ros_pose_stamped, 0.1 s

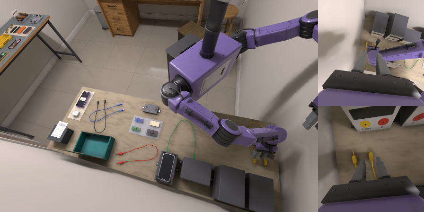R 574 -15 891, 27 -32 -91, -76 -65 0, 32. L 553 63 1257, 27 -33 -91, -77 -63 0, 32. Base. Camera 356 -470 1851, -41 21 -89, 62 77 -10
right_pose: {position: {x: 0.5735, y: -0.0153, z: 0.8907}, orientation: {x: 0.887, y: -0.408, z: 0.195, w: 0.090}}
right_gripper: {position: 0.0316}
left_pose: {position: {x: 0.5532, y: 0.0627, z: 1.2570}, orientation: {x: 0.882, y: -0.418, z: 0.196, w: 0.093}}
left_gripper: {position: 0.0316}
base: {forward: 0.0000, left: 0.0000, turn_left: 0.000}

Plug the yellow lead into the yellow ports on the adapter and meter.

right_pose: {position: {x: 0.5808, y: -0.0237, z: 0.8663}, orientation: {x: 0.893, y: -0.395, z: 0.197, w: 0.087}}
left_pose: {position: {x: 0.5534, y: 0.0626, z: 1.2570}, orientation: {x: 0.882, y: -0.418, z: 0.196, w: 0.093}}
base: {forward: 0.0001, left: 0.0000, turn_left: 0.000}
